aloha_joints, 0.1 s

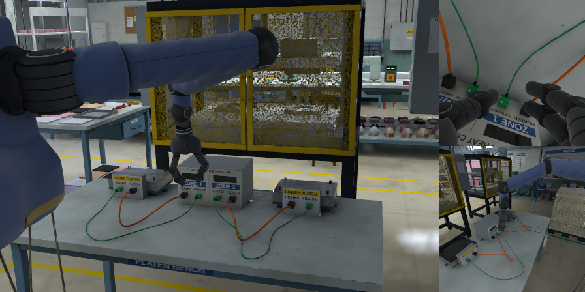R joints 99 45 -114 107 -69 -7 44, 765 -283 142, 13 -3 -99, -29 96 -7, 36, tips 0 -30 177, 15 28 178, -15 29 178. Torso joints 833. Base. Camera -834 -929 700, 92 30 -24, 31 -95 -3
[1.723, 0.777, -1.987, 1.859, -1.212, -0.115, 0.764, 0.24, 0.000, -0.030, 0.177, 0.015, 0.028, 0.178, -0.015, 0.029, 0.178, 0.833, 0.000, 0.000, 0.000]

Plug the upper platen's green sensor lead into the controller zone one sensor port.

[1.775, 0.821, -1.961, 1.975, -1.280, -0.092, 0.834, 0.23, 0.000, -0.029, 0.177, 0.015, 0.028, 0.177, -0.015, 0.029, 0.178, 0.833, 0.000, 0.000, 0.000]
